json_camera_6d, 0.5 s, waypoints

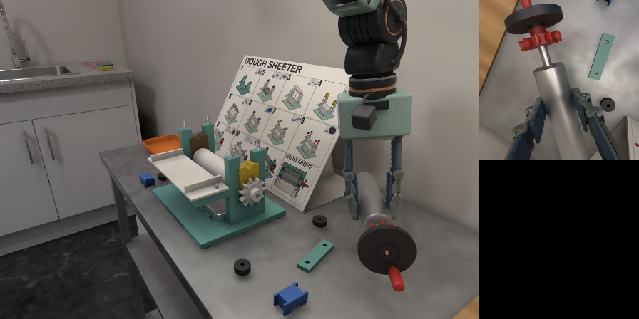R 216 74 541, 13 94 32, -97 5 24, 42. Base. Camera 1171, -2 -92 -40
{"arm": {"position": [0.216, 0.074, 0.541], "rotation": [-0.209, 0.343, -0.916, -0.969, 0.053, 0.240], "gripper": 0.042}, "base": [0.000, 0.000, 0.000]}

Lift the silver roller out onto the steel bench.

{"arm": {"position": [0.226, 0.115, 0.569], "rotation": [-0.204, 0.351, -0.914, -0.969, 0.062, 0.240], "gripper": 0.033}, "base": [0.000, 0.000, 0.000]}
